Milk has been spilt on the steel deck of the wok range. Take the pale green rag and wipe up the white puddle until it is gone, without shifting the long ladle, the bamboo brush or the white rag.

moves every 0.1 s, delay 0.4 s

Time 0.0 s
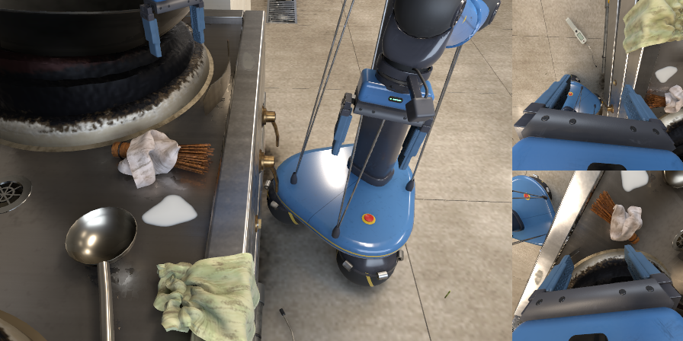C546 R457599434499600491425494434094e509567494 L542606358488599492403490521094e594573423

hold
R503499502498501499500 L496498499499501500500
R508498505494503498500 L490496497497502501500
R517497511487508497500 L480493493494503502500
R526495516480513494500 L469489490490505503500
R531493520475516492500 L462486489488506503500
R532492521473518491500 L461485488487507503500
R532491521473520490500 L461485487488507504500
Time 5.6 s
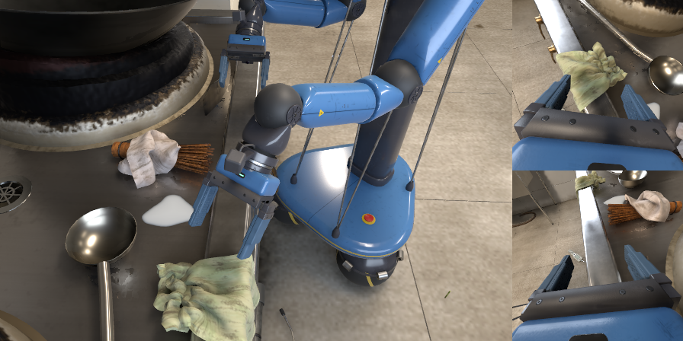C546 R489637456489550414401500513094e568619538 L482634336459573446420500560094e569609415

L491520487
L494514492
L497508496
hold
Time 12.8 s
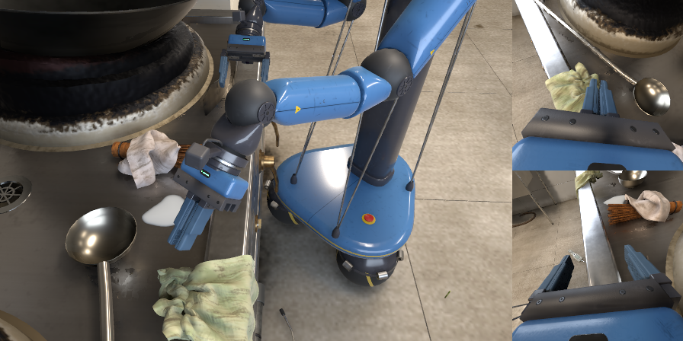C546 R489637456489550414401500513094e568619538 L468621330452566442423500563006e560600408

L482488526498505502500
hold
hold
L501500499
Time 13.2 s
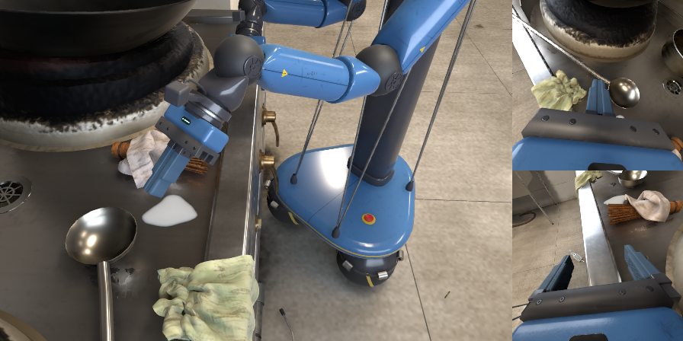C546 R489637456489550414401500513094e568619538 L458608345443560443429500571000e557601414

hold
hold
L505508494501499499513
L512517487502497498539
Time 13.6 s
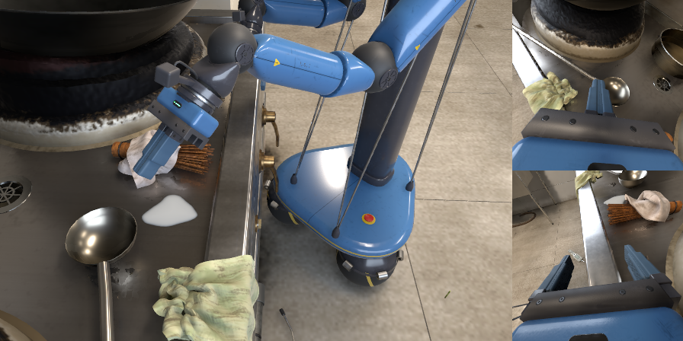C546 R489637456489550414401500513094e568619538 L455606349441558444432500573000e556600416

L519527478504495497500
L525534472505494496540
L527538470505493495540
L527538471505493495540
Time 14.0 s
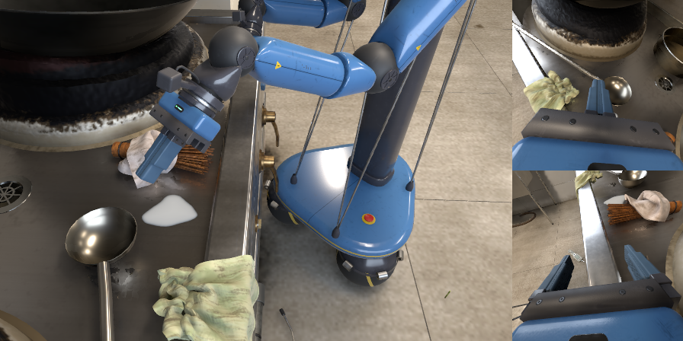C546 R489637456489550414401500513094e568619538 L456609347442560444431500572000e556601416

L525537472505494496540
L521536474505495496534
L512533478503496497500
L504530482502497498500
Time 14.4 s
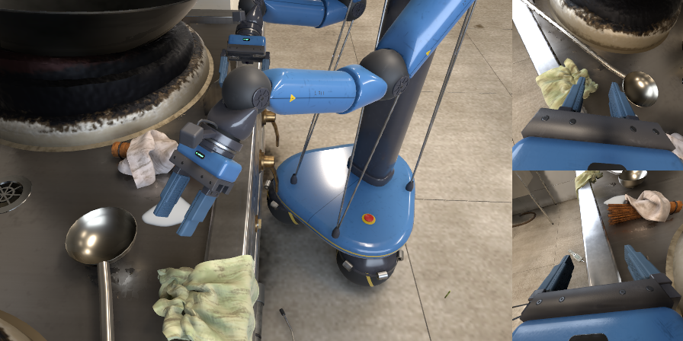C546 R489637456489550414401500513094e568619538 L467624335451567444424500565052e560602412

L497526486
L494522489
L494519492
L495516493
